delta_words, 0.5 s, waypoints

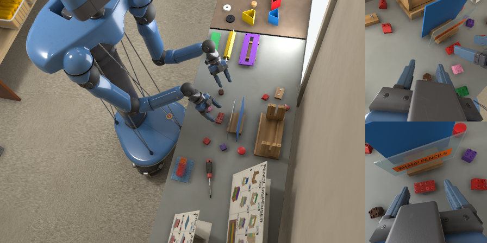R -33 1706 891, 61 74 -27, -40 -1 -92, 82. L 27 1662 1057, 34 73 -59, -86 -1 -51, 50. Base. Camera 1779, -11 89 44, 99 13 0

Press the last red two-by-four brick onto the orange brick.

R right 7 down 13 away 5 tipright 1 close 7 L right 0 tipaway 0 B500500500
